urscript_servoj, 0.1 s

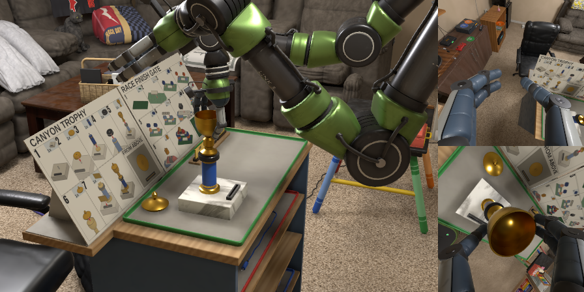R joints -10 35 61 12 -106 52, 688 -136 1048, 33 -27 -91, 70 -58 42, 76, tips 0 -47 146, 12 46 147, -12 46 147. L joints 20 17 123 48 -91 82, 648 320 1329, 81 14 -57, 17 -98 0, 32, tips 0 25 146, 12 -24 147, -12 -24 147. Torso joints 826. Base. Camera 132 1164 1614, 34 -84 -41, -93 -37 -1
servoj([-0.1754, 0.6091, 1.0724, 0.2085, -1.8420, 0.9057]) # right
rq_move(102) # right
set_thumb([0.000, -0.047, 0.146]) # right
set_index([0.012, 0.046, 0.147]) # right
set_middle([-0.012, 0.046, 0.147]) # right
servoj([0.3524, 0.3003, 2.1432, 0.8397, -1.5815, 1.4328]) # left
rq_move(191) # left
set_thumb([0.000, 0.025, 0.146]) # left
set_index([0.012, -0.024, 0.147]) # left
set_middle([-0.012, -0.024, 0.147]) # left
set_torso([0.826])
set_base([0.000, 0.000, 0.0000])

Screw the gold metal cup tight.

servoj([-0.1513, 0.5837, 1.1162, 0.0685, -1.9508, 0.2532]) # right
rq_move(101) # right
set_index([0.012, 0.047, 0.147]) # right
set_middle([-0.012, 0.045, 0.147]) # right
set_index([0.012, -0.025, 0.146]) # left
set_middle([-0.012, -0.024, 0.146]) # left
set_base([0.000, 0.000, 0.0003])
